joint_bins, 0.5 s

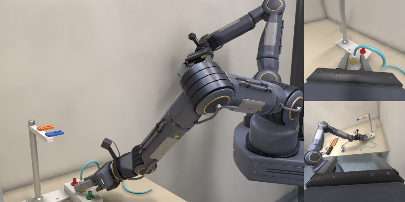R joints -9 -4 -10 124 49 58 94, 353 -78 375, 20 86 -47, 87 -37 -32, 110. L joints 53 61 32 99 -16 -33 135, 619 369 55, 89 2 -45, 2 -100 -1, 36. Torso joints 538. Camera 180 1095 471, 28 -94 -19, -96 -28 -1

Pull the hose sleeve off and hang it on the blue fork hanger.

128 128 128 128 128 128 128 255 129 128 129 128 127 129 129 0 128
